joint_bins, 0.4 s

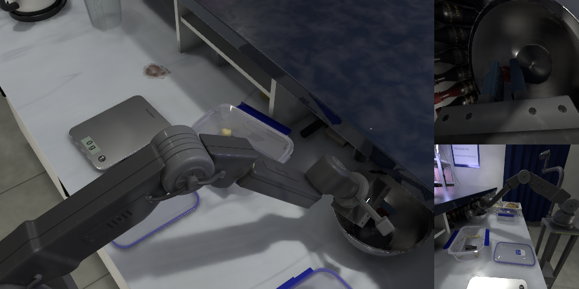R joints 11 60 77 -89 18 -17, 662 -183 96, 58 -42 -70, -80 -12 -59, 13. Camera 78 -439 936, 38 54 -75, 81 -58 -1

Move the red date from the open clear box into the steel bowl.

129 167 71 183 130 70 30
